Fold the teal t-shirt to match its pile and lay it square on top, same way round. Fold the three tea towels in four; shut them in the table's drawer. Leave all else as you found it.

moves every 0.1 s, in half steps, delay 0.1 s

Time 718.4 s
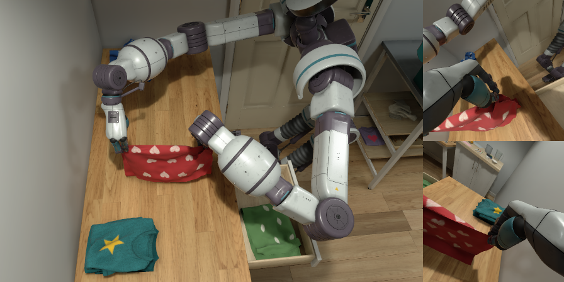C552 R430744433500600500506500400000t523546654i530562655m511561655e487711549 L501750444499600499515499401000t525447652i533432655m505439652e592727360

hold
hold
hold
hold
hold
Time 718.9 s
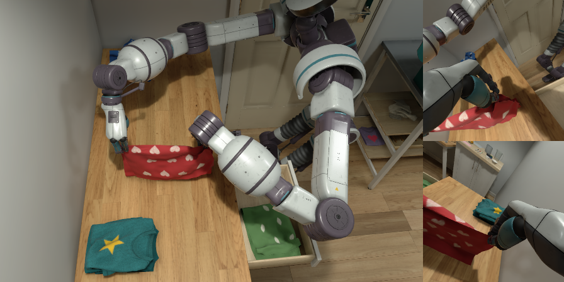C552 R430744433500600500506500400000t523546654i530562655m511561655e487711549 L501750444499600499515499401000t525447652i533432655m505439652e592727360

hold
hold
hold
R500474500e496470505 L500474500
R500448500e492438507 L501448498
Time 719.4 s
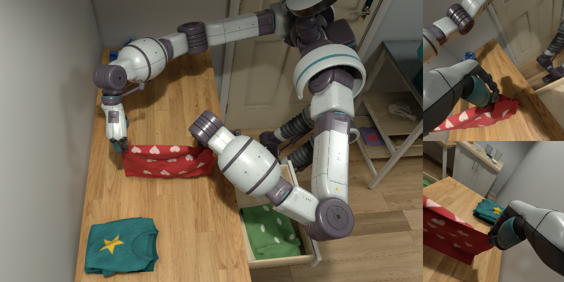C552 R430744433500600500506500400000t523546654i530562655m511561655e487711549 L501749444500600499515499401000t525447652i533432655m505439652e592727360

R499428502e492416507 L501432498
R500436510e494422513 L501438508
R493458543e488438550 L495460545
R486484584e483468591 L489486584
R481502613e483498614 L482502609
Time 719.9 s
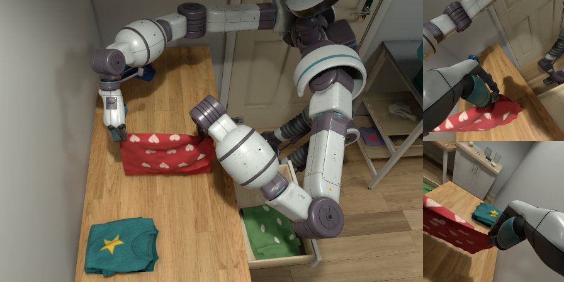C552 R430731438499600501506501400000t523546654i530563655m511561655e485694554 L501736448499600500515500401000t525447652i533432655m505439652e584727361

R483500604e486506594 L484500600
R496500527e497502523 L497500526
R509498441 L512500440
R522500384e514482396 L520500385
R521500388e518470401 L518500391503500500500
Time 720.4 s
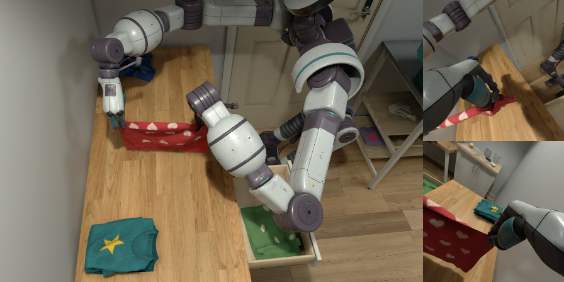C552 R427731446500600500506500400000t523546654i530562655m511561655e483694567 L499736456500600498515499401000t525447652i533432655m505439652e573733366

R504500473e506478479 L504500473
R486500568e488498560 L490500564
R472500624e482506611 L478500616
R478500613e487508600 L482500609
R496502527e496504525 L498500524
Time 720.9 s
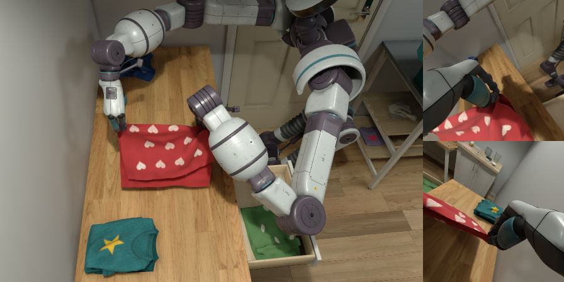C552 R427731450499600500506500400000t523546654i530562655m511561655e483690565 L499736461500600499515499401000t525447652i533432655m505440652e574733365

R513498439e506498451 L513498436
R523500388e512496402 L519500387
R518500394e516494400 L518500394
R506500441 L508498442
L500498484
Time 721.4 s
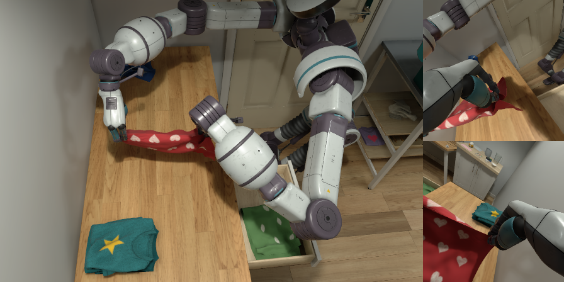C552 R430731433500600501507501400000t523546654i530562655m511561655e485690555 L502736444499600500515500401000t525447652i533432655m505440652e583729362

hold
hold
hold
hold
hold
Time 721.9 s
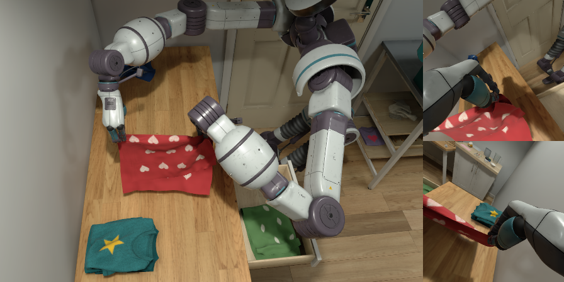C552 R429731434500600500506500400000t523546654i530562655m511561655e485690553 L501736445500600499515499401000t525447652i533432655m505440652e585727361

L500500503
R497500507
hold
hold
hold
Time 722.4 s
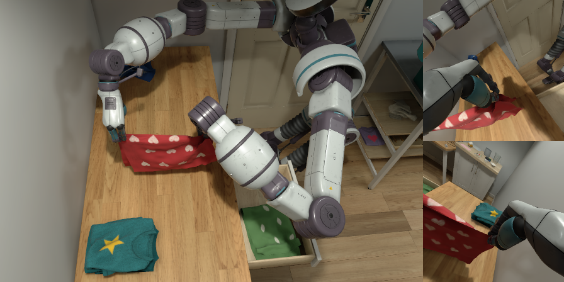C552 R429731435500600500506500400000t523546654i530562655m511561655e485690554 L501736445500600499515499401000t525447652i533432655m505440652e585727361

hold
hold
hold
hold
hold
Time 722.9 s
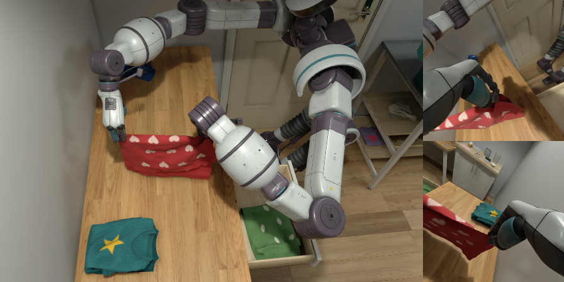C552 R429731435500600500506500400000t523546654i530562655m511561655e485690554 L501736445500600499515499401000t525447652i533432655m505440652e585727361

hold
hold
hold
hold
hold
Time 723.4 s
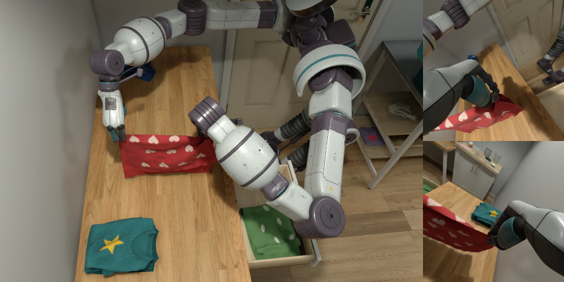C552 R429731435500600500506500400000t523546654i530562655m511561655e485690554 L501736445500600499515499401000t525447652i533432655m505440652e585727361

hold
hold
hold
hold
hold
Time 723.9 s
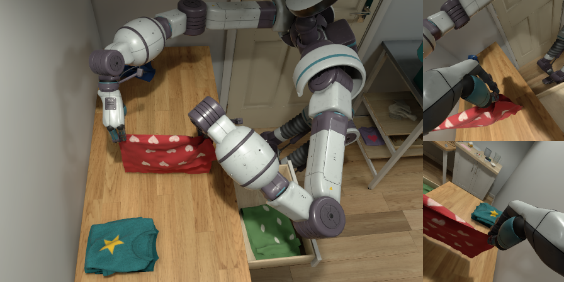C552 R429731435500600500506500400000t523546654i530562655m511561655e485690554 L501736445500600499515499401000t525447652i533432655m505440652e585727361

hold
hold
hold
hold
hold
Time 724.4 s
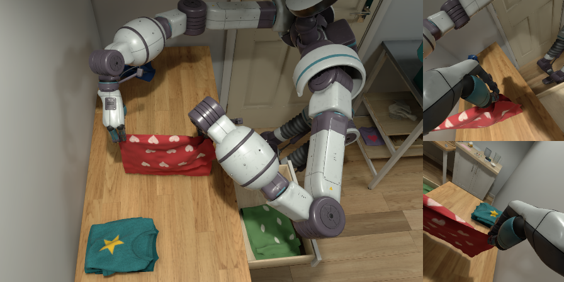C552 R429731435500600500506500400000t523546654i530562655m511561655e485690554 L501736445500600499515499401000t525447652i533432655m505440652e585727361

hold
hold
hold
hold
hold
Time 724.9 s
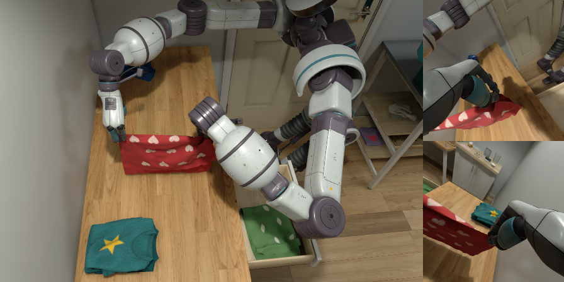C552 R429731435500600500506500400000t523546654i530562655m511561655e485690554 L501736445500600499515499401000t525447652i533432655m505440652e585727361

hold
hold
hold
hold
hold
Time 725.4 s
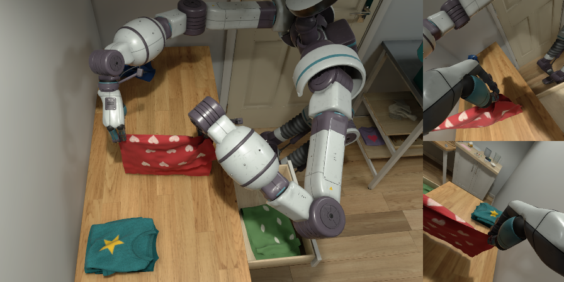C552 R429731435500600500506500400000t523546654i530562655m511561655e485690554 L501736445500600499515499401000t525447652i533432655m505440652e585727361

hold
hold
hold
hold
hold
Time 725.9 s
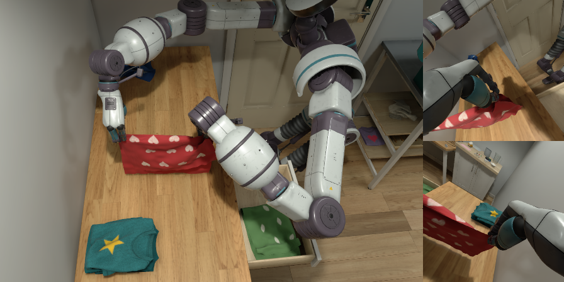C552 R429731435500600500506500400000t523546654i530562655m511561655e485690554 L501736445500600499515499401000t525447652i533432655m505440652e585727361

R491498552 L494500552
R484498606e482504606 L486502604
R476500642e483506636 L480502640
R477502646e490508628 L477500643
R480500640e496510620 L481498639
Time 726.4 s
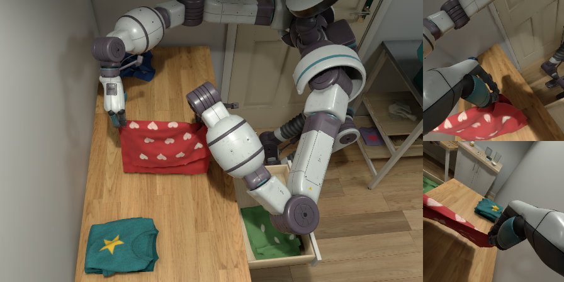C552 R427731451499600501506501400000t523546654i530562655m511561655e482691570 L499737461500600499515499401000t525447652i533432655m505440652e570735367

R485500634e502510615 L484500631
R484500631e509508610 L484498631
R483500636e513508605 L482500634
R481502639e517510601 L482500637
R482500631e520508593 L482500627
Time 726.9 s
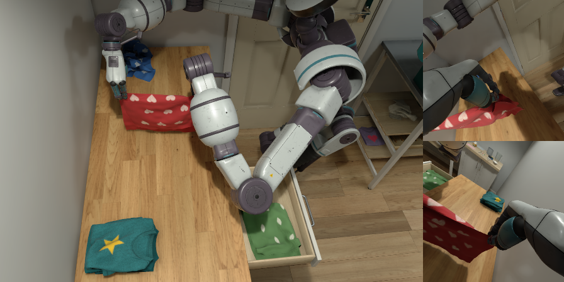C552 R422731489499600500506500400000t523546654i530562655m511561655e483693600 L494736499500600499515499401000t525447652i533432655m505440652e540743388

R489498584 L489498581
R497504526 L497506526
R506534464 L506534464
R511566426 L510566424
R514586403e485536436 L512586402
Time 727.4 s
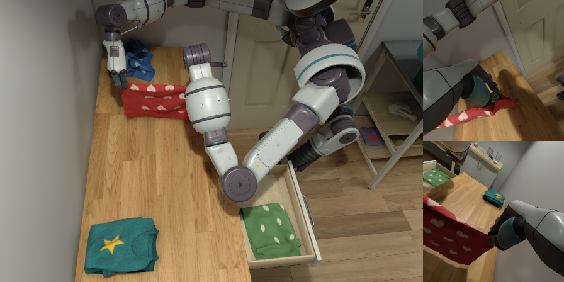C552 R420735499499600500506500400000t523546654i530562655m511561655e486696612 L493740509500600499515499401000t525447652i533432655m505440652e529746399

R514584393e485532423 L514584393
R516572382e486526409 L517572383
R520558370e487524395 L520558370
R522530345e492512373 L522532345
R524512327e498498349 L524512327
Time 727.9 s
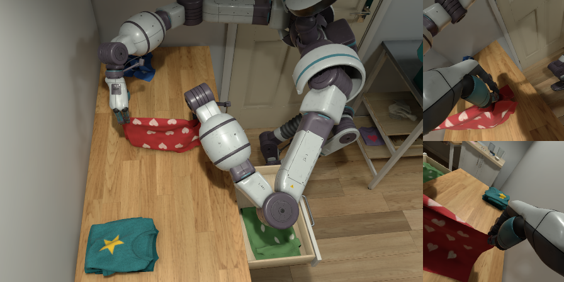C552 R424752473500600501506501400000t523546654i530562655m511561655e482704590 L496758483500600499515500401000t525447652i533432655m505440652e561748377

R525500320e509492335 L525498322
R524498327e522492333 L525498328
R519498364e526494362 L519498364
R510500431 L509500428
hold
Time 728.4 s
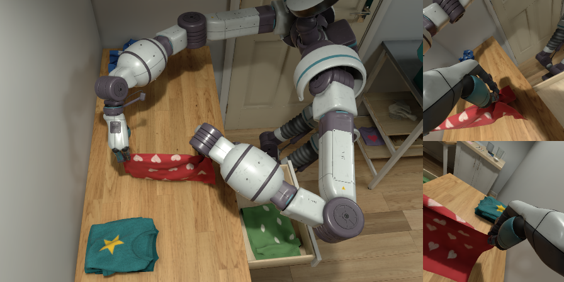C552 R430754431501600501507501400000t523546654i530562655m511561655e486703550 L502759441499600500515500401000t525447652i533432655m505440652e597723358

R492500509 L497500507
hold
hold
hold
hold
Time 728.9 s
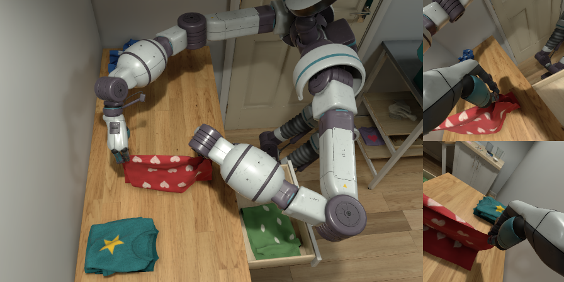C552 R430754429500600500506500400000t523546654i530562655m511561655e486703548 L502759439500600499515499401000t525447652i533432655m505440652e598720358

hold
hold
hold
hold
R501500498
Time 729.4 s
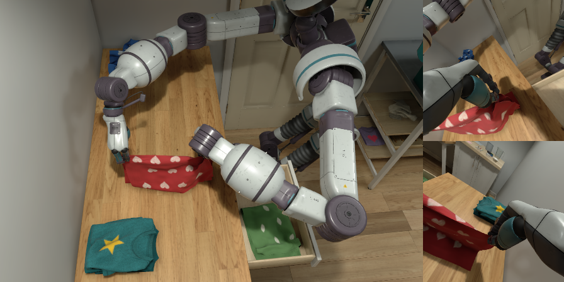C552 R430754429500600500506500400000t523546654i530562655m511561655e486703548 L502759439500600499515499401000t525447652i533432655m505440652e598721358

hold
hold
hold
hold
hold
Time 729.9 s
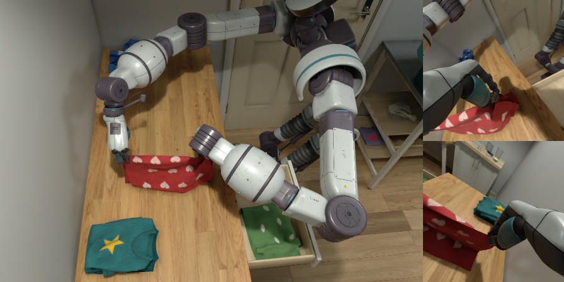C552 R430754429500600500506500400000t523546654i530562655m511561655e486703548 L502759439500600499515499401000t525447652i533432655m505440652e598721358

hold
hold
hold
R498474499 L501474498
R500448497 L501448498
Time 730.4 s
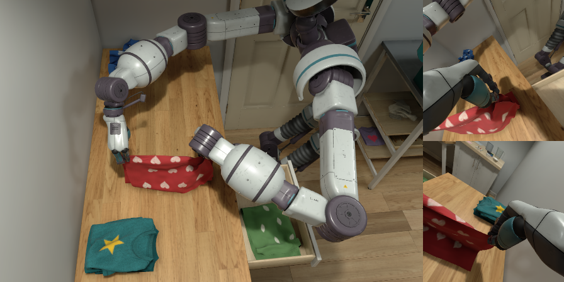C552 R430754429500600500506500400000t523546654i530562655m511561655e486703548 L502759439500600499515499401000t525447652i533432655m505440652e598721358

R501432496 L503432497
R501434496500498500500 L503436497
R499436494e506462489 L501436496
R497442497e503462493 L500442500501498498500e484494500
R496476517e496484517 L499474517
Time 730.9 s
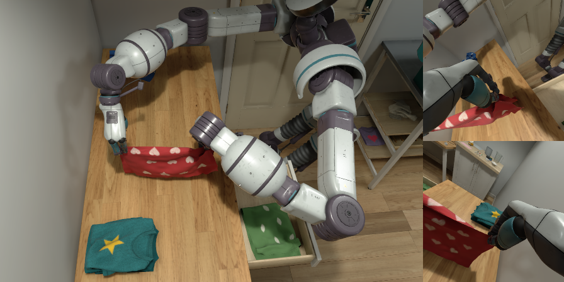C552 R430738428500600500507500400000t523546654i530562655m511561655e487695546 L502743438499600499515500401000t525447652i533432655m505440652e595719358

R496510537e489508542 L495510535
R493534551e485522557 L492534548
R489540552e486524556 L491538552
R490540551e489524555 L493540551
R493542551e490526554 L494540549
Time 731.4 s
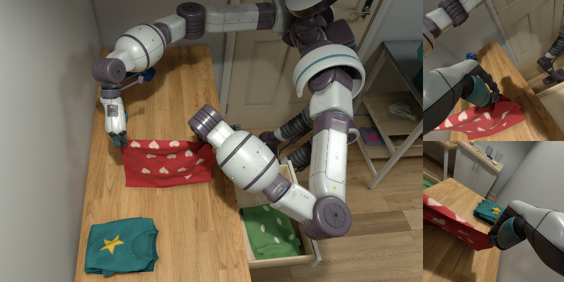C552 R429741438499600500507500400000t523546654i530562655m511561655e484696556 L501746448500600500516500401000t525447652i533432655m505440652e589725360

R494542552e491526552 L495542550
R493544553e495528555 L494542552
R493544553e494526552 L493544553
R493548553e495528550 L491544552
R491544552e500526551 L493544551
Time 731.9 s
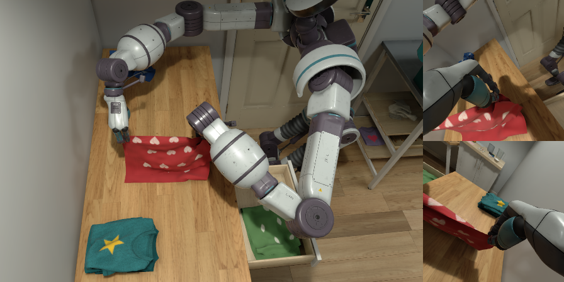C552 R427752451499600500507500400000t523546654i530562655m511561655e482702569 L499757461501600500516500401000t525447652i533432655m505440652e581735364

R494542552e500522548 L493542551
R493542553 L493542553
R492542555 L495542555
R492542555 L493540556
R493542556 L493542556
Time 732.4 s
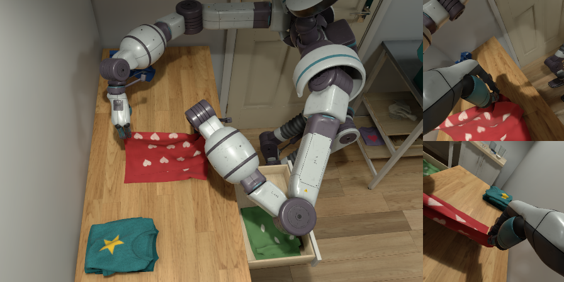C552 R425763464499600500507500400000t523546654i530562655m511561655e482709582 L497768474500600500516500401000t525447652i533432655m505440652e573746371

R493542556e505522545 L492542555
R493542556e506520543 L492542555
R493542556e508520545 L492542555
R492540555e507522542 L493542556
R492542555e509522540 L493542556
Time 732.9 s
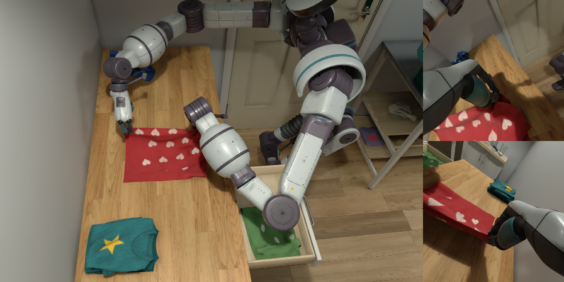C552 R423774478499600500507500400000t523546654i530562655m511561655e484715594 L495779488500600500516499401000t525447652i533432655m505440652e565756379

R493538553e510522539 L493538551
R495524535e507514523 L495524532
Re502504507
hold
hold
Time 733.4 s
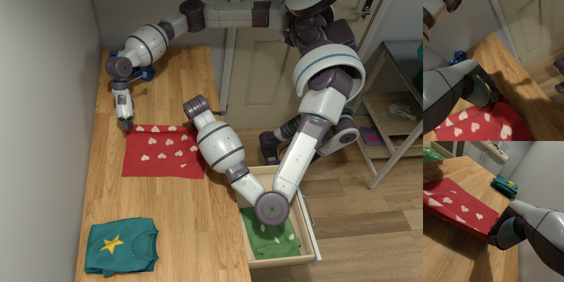C552 R422780487500600500507500400000t523546654i530562655m511561655e485719601 L494785497500600499516499401000t525447652i533432655m505440652e561763386

hold
hold
R500500500498500499500
R500500500t502532486i498480490m496490494 L500498503t500476489i496520491m501503498
Rt500511495i500500499m496506499 L500496503t498497497i497502497m501489501
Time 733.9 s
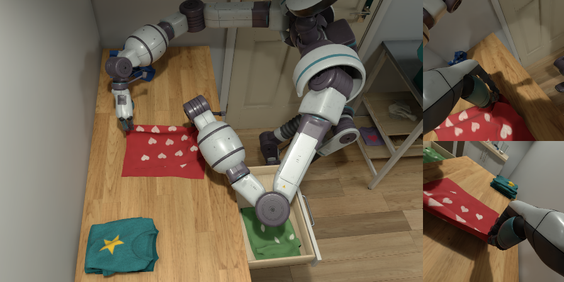C552 R422780487500600500507500400000t523546654i530563655m510561655e485719601 L494785497500600500516500401000t525447652i533432655m505440652e561763386

R500500503t499485499i499520501m497526500 L500494503t497523502i498482500m500473503
R499500504t499475500i500529500m499534502 L499494502t498532502i500481500m500468503
R499500504t499471501i498529499m500525501 L499492502t498533502i500475500m501474501
Rt499485501i499516499m500511500 L499492504t499516500i500487500m501489500
R501502486t500495500i499505499 L501496486t500504500
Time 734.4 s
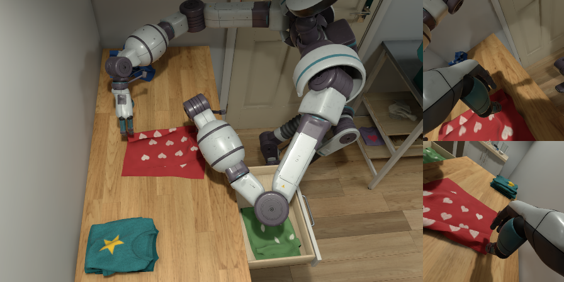C552 R422780488500600500507500400049t521523653i530593655m506593655e485719601 L494783498500600500516500401050t521478653i530408655m506406654e560762386

R504506454500502500500 L505502455
R508508427t500501500e491500441 L508506427
R511508414e491500431 L508506417
R508508417500502500500e493498433 L508506417
R510512421 L507506421500502500500
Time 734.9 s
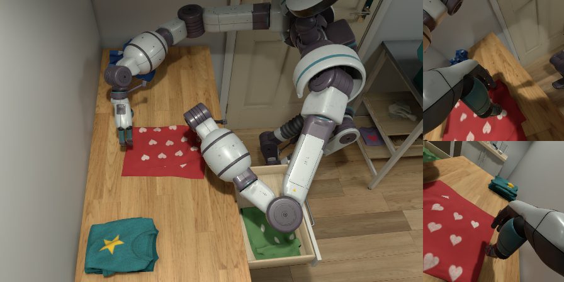C552 R423781473501600500506500400052t521521653i530594654m506594655e484719591 L495784483500600500516500401053t521478653i530405655m506405655e569757379

R507510424500504500500 L509506422
R507508421 L507506421
R508510419e503500426 L508508419
R510512418499502502500e505500424 L508506419
R507508437 L506504438
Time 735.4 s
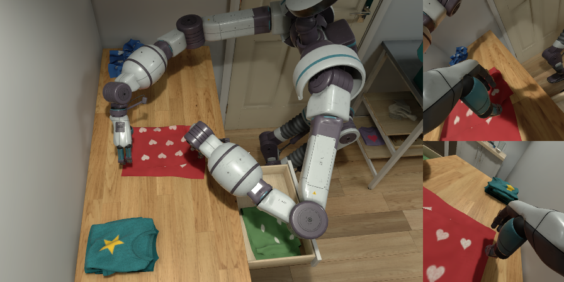C552 R426784453501600500504500400052t521522654i530594654m506594655e484721573 L497786463500600500515500401053t521478653i530405655m506405655e583747368

R504504467 L502502468500500500500
hold
hold
hold
hold
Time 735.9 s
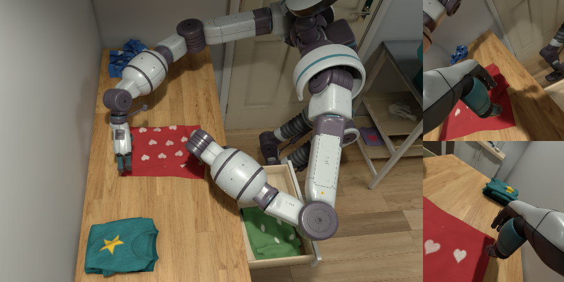C552 R426785447501600499503499400052t521522654i530594654m506594655e485721565 L498786457500600500515500401053t521478653i530405655m506405655e588741365

L501500498
R501500498 L501500498
L501500498
hold
hold
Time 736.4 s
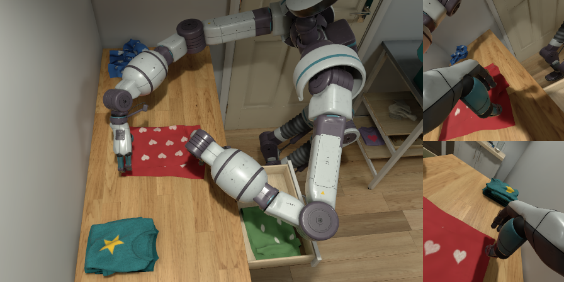C552 R426785447501600499503499400052t521522654i530594654m506594655e485721565 L498786457500600500515500401053t521478653i530405655m506405655e589741365

R492514504500494500500 L498514486500510500500
R482528509502488501500 L496528473501518498500
R477538512502486501500 L494538467501524498500
R480536512502486501500 L495536468501522498500
R488532508 L498532480500514500500
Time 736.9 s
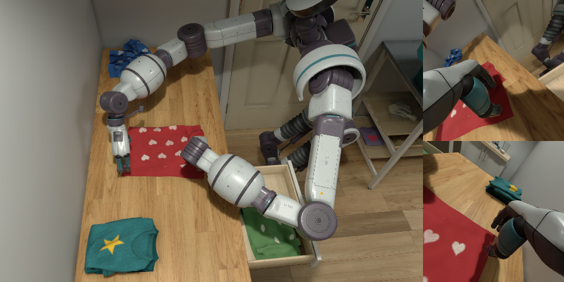C552 R423790448500600500511500401052t521522654i530594654m506594655e486724561 L497792452500600501502501400053t521478653i530405655m506405655e588743365

R495526503500496500500 L501528493
R501524498 L502528501
R503526500 L500526500
R500516500 L498518499
hold
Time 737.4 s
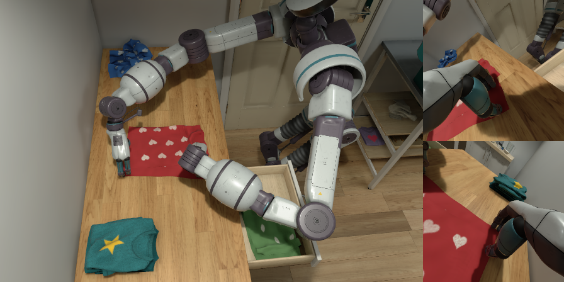C552 R422797449500600500514500401052t521522654i530594654m506594655e488728558 L498799450500600501498501400053t521478653i530405655m506405655e588745367

hold
hold
hold
hold
R499502502
L499498502
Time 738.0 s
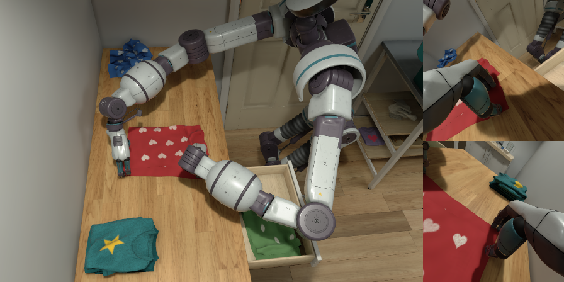C552 R422797449500600500514500401052t521522654i530594654m506594655e488728557 L497799450500600501499501400053t521478653i530405655m506405655e589746367

hold
hold
hold
R500502500 L500502500
R500504500 L500504500
R500506500 L500506500
